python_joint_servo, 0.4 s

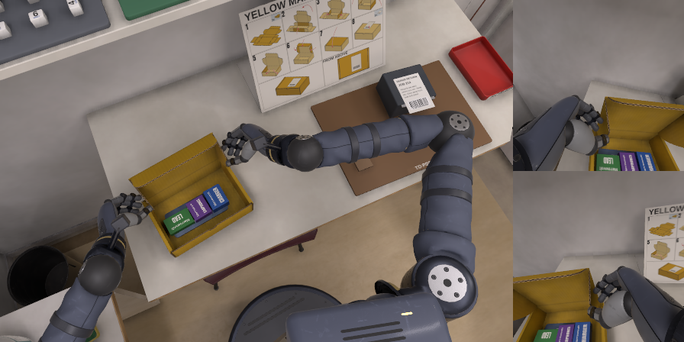R joints 82 48 -84 122 46 -59 117, 535 -52 1042, 13 68 -73, 96 -27 -8, 19, tips 17 29 125, 21 69 127, 4 57 124, -12 56 121, -28 56 110. L joints 69 69 -69 127 55 -53 102, 523 180 1043, 18 -66 -73, -93 -35 8, 18, tips 16 -30 126, 19 -68 127, 4 -58 125, -12 -56 122, -27 -56 109. Torso joints 695. Base. Camera 173 81 1945, 31 -18 -94, -49 -87 0
right.servo_j([1.435, 0.839, -1.458, 2.137, 0.809, -1.035, 2.037])
right.gripper.move(0.019)
right.move_thumb(0.017, 0.029, 0.125)
right.move_index(0.021, 0.069, 0.127)
right.move_middle(0.004, 0.057, 0.124)
right.move_ring(-0.012, 0.056, 0.121)
right.move_little(-0.028, 0.056, 0.110)
left.servo_j([1.206, 1.209, -1.202, 2.212, 0.956, -0.932, 1.775])
left.gripper.move(0.018)
left.move_thumb(0.016, -0.030, 0.126)
left.move_index(0.019, -0.068, 0.127)
left.move_middle(0.004, -0.058, 0.125)
left.move_ring(-0.012, -0.056, 0.122)
left.move_little(-0.027, -0.056, 0.109)
torso.move(0.695)
base.move(0.000, 0.000, 0.000)

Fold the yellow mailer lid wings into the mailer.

right.servo_j([1.466, 0.868, -1.497, 1.948, 1.344, -0.688, 1.319])
right.gripper.move(0.049)
right.move_thumb(0.015, 0.016, 0.124)
right.move_index(0.021, 0.082, 0.123)
right.move_middle(0.004, 0.077, 0.125)
right.move_ring(-0.012, 0.077, 0.121)
right.move_little(-0.028, 0.080, 0.110)
left.servo_j([1.217, 1.193, -1.210, 1.994, 1.569, -0.742, 0.981])
left.gripper.move(0.050)
left.move_thumb(0.015, -0.015, 0.125)
left.move_index(0.022, -0.085, 0.123)
left.move_middle(0.004, -0.078, 0.126)
left.move_ring(-0.012, -0.078, 0.121)
left.move_little(-0.028, -0.079, 0.109)
